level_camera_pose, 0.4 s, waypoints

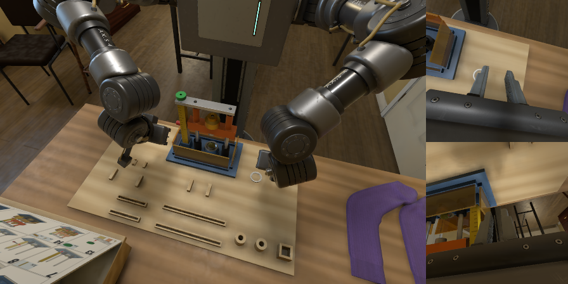R -148 514 414, 14 83 55, -97 -1 26, 16. L 191 528 330, 15 82 55, 96 -1 -26, 31. Base. Camera 1442, 2 80 61, 100 -2 0
R463629353514583555403499526016 L548632332515582555596499474031 B500500500

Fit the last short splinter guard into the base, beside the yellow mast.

R443631361514583555403499526016 L547632333516582555596499474031
